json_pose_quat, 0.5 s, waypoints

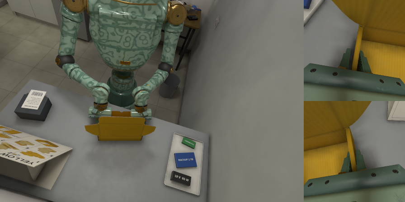R 497 -130 29, 62 -3 -78, -2 -100 3, 11. L 503 93 25, 61 8 -79, -4 -99 -13, 22. Base. Camera 884 -56 901, -54 21 -82, 10 98 19
{"right": {"position": [0.497, -0.130, 0.029], "rotation": [0.016, 0.944, -0.007, 0.330], "gripper": 0.011}, "left": {"position": [0.503, 0.093, 0.025], "rotation": [0.057, -0.946, 0.042, -0.317], "gripper": 0.022}, "base": [0.000, 0.000, 0.000]}

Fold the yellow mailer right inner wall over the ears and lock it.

{"right": {"position": [0.499, -0.132, 0.014], "rotation": [0.019, 0.945, -0.006, 0.328], "gripper": 0.006}, "left": {"position": [0.506, 0.093, 0.017], "rotation": [0.060, -0.943, 0.040, -0.325]}}
